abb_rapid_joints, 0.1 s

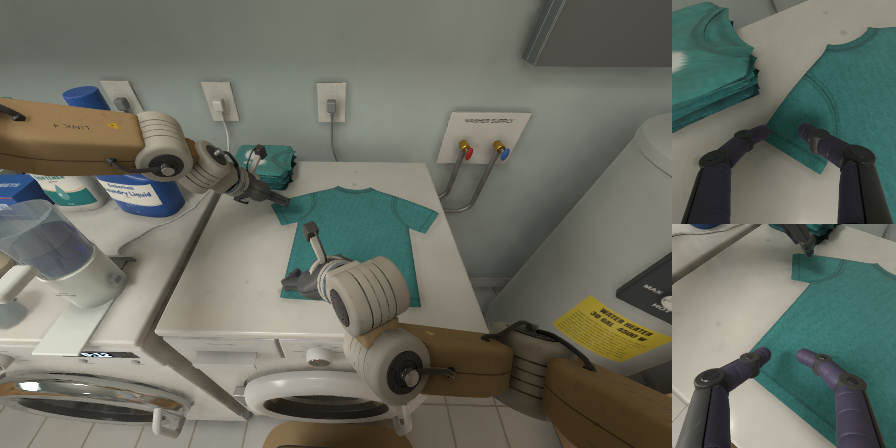R joints 44 -4 -81 111 61 -94 87, 393 71 56, 60 39 -70, 54 -84 0, 26, tips 0 -22 146, 0 21 147. L joints 106 26 -128 84 -26 -7 -146, 605 176 42, 58 -30 -76, -45 -89 0, 29, tips 0 23 146, 0 -23 147. Torso joints 456. Base. Head 3 46. Camera 106 5 476, 69 4 -72, 5 -100 0
T_ROB_R: MoveAbsJ [43.5,-3.9,-81.3,110.6,61.0,-93.9,86.7], vmax, fine, tool0;
T_ROB_R: g_MoveTo 26.2;
T_ROB_R: Set_thumb [0.0,-21.9,145.8];
T_ROB_R: Set_index [0.0,20.9,146.7];
T_ROB_L: MoveAbsJ [106.0,25.7,-127.7,84.0,-25.8,-6.7,-146.0], vmax, fine, tool0;
T_ROB_L: g_MoveTo 29.5;
T_ROB_L: Set_thumb [0.0,23.1,145.7];
T_ROB_L: Set_index [0.0,-23.0,146.7];
Set_torso [455.6];
Set_base [0.0,0.0,0.0];
Set_head [2.9,45.8];

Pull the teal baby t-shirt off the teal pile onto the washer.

T_ROB_R: MoveAbsJ [43.1,-6.7,-85.5,107.2,61.4,-91.8,90.0], vmax, fine, tool0;
T_ROB_R: g_MoveTo 26.0;
T_ROB_R: Set_thumb [0.0,-22.4,145.8];
T_ROB_R: Set_index [0.0,20.8,146.0];
T_ROB_L: MoveAbsJ [105.6,25.6,-127.8,83.6,-25.5,-6.8,-146.2], vmax, fine, tool0;
T_ROB_L: g_MoveTo 29.2;
T_ROB_L: Set_thumb [0.0,23.3,146.1];
T_ROB_L: Set_index [0.0,-22.7,146.9];
Set_base [0.1,-0.2,0.0];
